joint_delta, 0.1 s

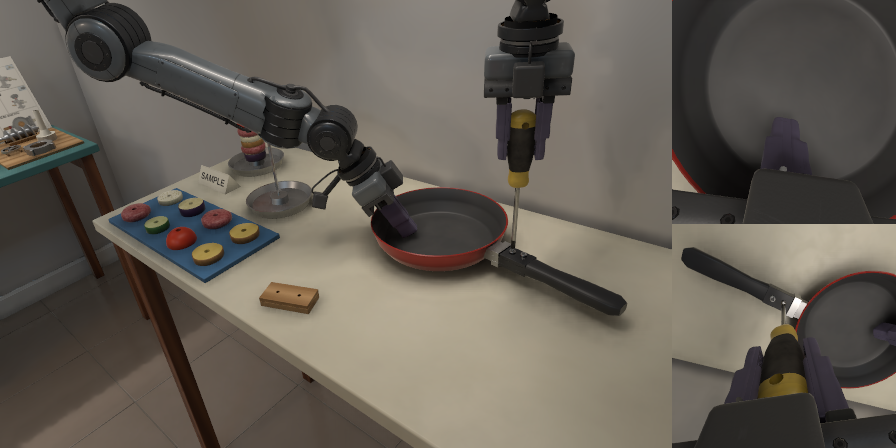R joints 84 41 -118 86 -58 -2 -85, 494 -290 206, 0 0 -100, -65 76 0, 33. L joints 13 -7 -44 54 -2 -37 7, 455 -103 21, 39 -33 -86, -65 -76 0, 0. Torso joints 693. Base. Camera -15 -672 475, 43 74 -51, 82 -56 -12

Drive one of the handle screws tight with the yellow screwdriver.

R528488453506527518239490 L501498500490500504500500 B500500500
